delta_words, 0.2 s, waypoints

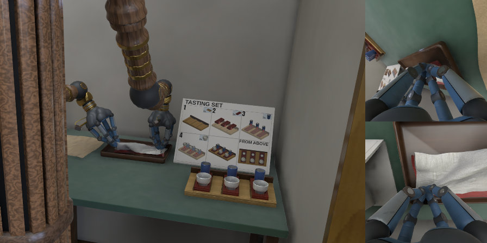R -68 589 1564, 0 100 0, -57 0 82, 0, tips 0 -8 179, 11 0 180, 0 7 181, -11 0 180. L -275 554 1484, 60 79 -10, -80 59 -8, 0, tips 0 9 181, 11 3 183, -1 -9 183, -10 1 184. Base. Camera 617, 2 28 96, 100 -6 0

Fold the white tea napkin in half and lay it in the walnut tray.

R down 2 near 1 tipaway 0t500530479i458500465m500457466r542500466 L down 8 near 7 tipnear 3 ccw 6 tipleft 4t500469478i451497463m501551461r552499461 B500500500
